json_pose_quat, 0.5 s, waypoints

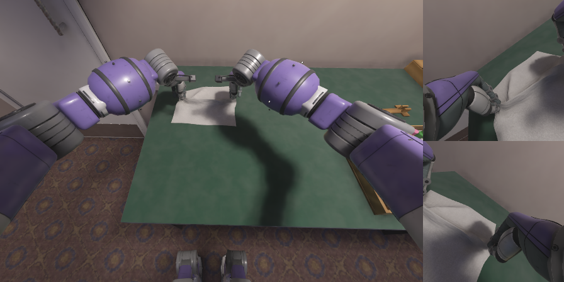R 661 -86 832, 1 0 -100, 100 0 1, 0, tips 14 41 121, 21 49 125, 4 48 124, -13 51 122. L 660 120 833, 0 0 -100, -100 0 0, 0, tips 16 -41 125, 24 -52 126, 3 -46 124, -13 -47 121. Base. Head 0 58. Camera 157 0 1294, 53 0 -85, 0 -100 0
{"right": {"position": [0.661, -0.086, 0.832], "rotation": [0.002, 0.706, 0.708, 0.002], "gripper": 0.000, "thumb": [0.014, 0.041, 0.121], "index": [0.021, 0.049, 0.125], "middle": [0.004, 0.048, 0.124], "ring": [-0.013, 0.051, 0.122]}, "left": {"position": [0.660, 0.120, 0.833], "rotation": [0.001, -0.708, 0.706, 0.000], "gripper": 0.000, "thumb": [0.016, -0.041, 0.125], "index": [0.024, -0.052, 0.126], "middle": [0.003, -0.046, 0.124], "ring": [-0.013, -0.047, 0.121]}, "base": [0.000, 0.000, 0.000], "head": [-0.001, 1.013]}

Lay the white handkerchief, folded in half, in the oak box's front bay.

{"right": {"position": [0.662, -0.084, 0.832], "gripper": 0.035, "thumb": [0.014, 0.018, 0.124], "index": [0.022, 0.075, 0.127], "middle": [0.004, 0.075, 0.127], "ring": [-0.013, 0.076, 0.123]}, "left": {"position": [0.660, 0.120, 0.832], "thumb": [0.019, -0.072, 0.110], "index": [0.019, -0.034, 0.118], "middle": [0.005, -0.039, 0.120]}}
